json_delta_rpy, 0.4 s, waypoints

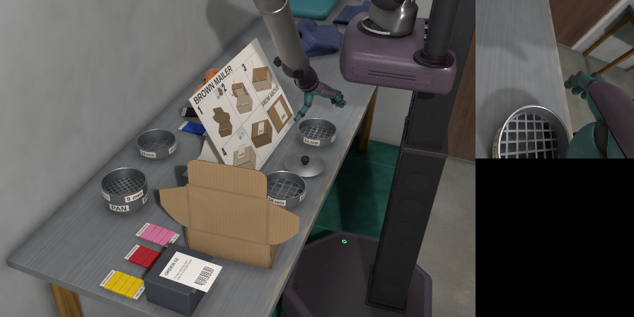R 216 -65 87, 0 0 -100, -60 -80 0, 96, tips 15 -33 109, 21 127 110, 4 127 111, -12 128 107, -29 120 89. Base. Camera 35 1350 956, 24 -77 -59, -96 -29 -1

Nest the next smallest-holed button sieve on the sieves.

{"arm": {"position": {"x": -3.2, "y": 4.1, "z": -30.7}, "thumb": {"thumb_x": -0.6, "thumb_y": 0.4, "thumb_z": -0.1}, "index": {"index_x": 0.4, "index_y": -0.1, "index_z": -0.6}, "little": {"little_x": -0.5, "little_y": 2.3, "little_z": -3.2}}, "base": {"forward": 0.2, "left": 0.7, "turn_left": 0.0}}
